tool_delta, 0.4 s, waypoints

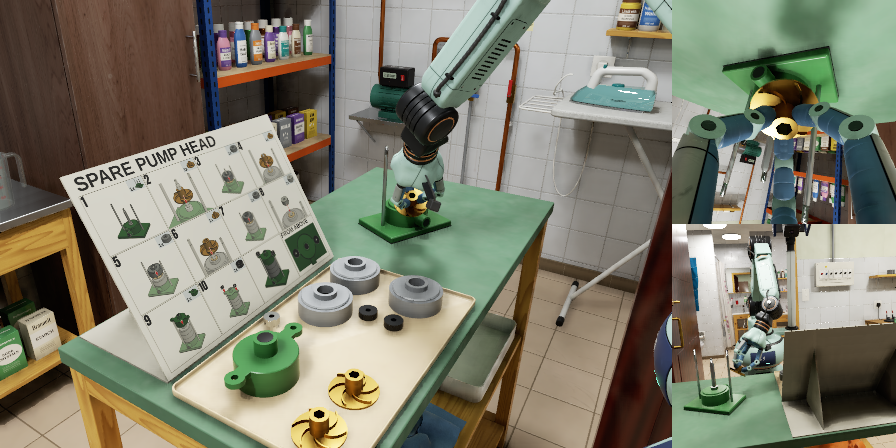R 153 386 976, 4 79 61, -96 -14 25, 17, tips 0 -17 146, 15 8 146, -14 8 146. Base. Camera 1296, 0 42 91, 100 -1 0

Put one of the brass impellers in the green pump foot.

R456496460507530499485t500506497i490496495m508495496 B500500500
